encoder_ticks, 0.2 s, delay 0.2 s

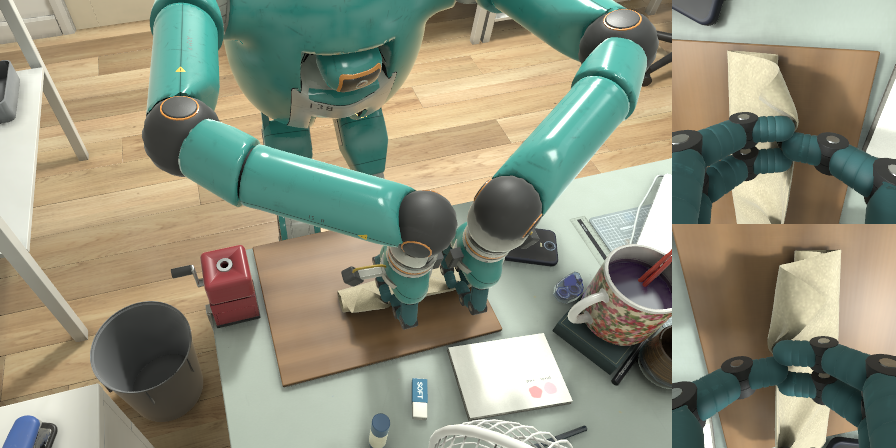R joints 119 39 -81 72 103 -91 -123, 555 -36 60, -18 0 -98, -98 -2 18, 0, tips 0 -6 129, 12 2 130, -12 3 130. L joints 123 43 -89 75 -71 86 57, 557 64 59, -18 1 -98, 98 1 -18, 0, tips 0 8 129, 12 -2 131, -12 -2 130. Torso joints 335. Base. Camera 931 -219 767, -59 15 -79, 25 97 0
3405,2488,1129,2863,3225,1008,652,0,0,-6,129,12,2,130,-12,3,130,3449,2539,1032,2898,1241,3032,2694,0,0,8,129,12,-2,131,-12,-2,130,335,0,0,2048

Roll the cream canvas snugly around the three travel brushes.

3376,2455,1123,2799,3196,1030,612,0,0,2,124,12,-5,126,-12,-6,126,3416,2506,1024,2833,1222,3011,2655,0,0,-2,123,12,6,126,-12,6,126,335,0,0,2048
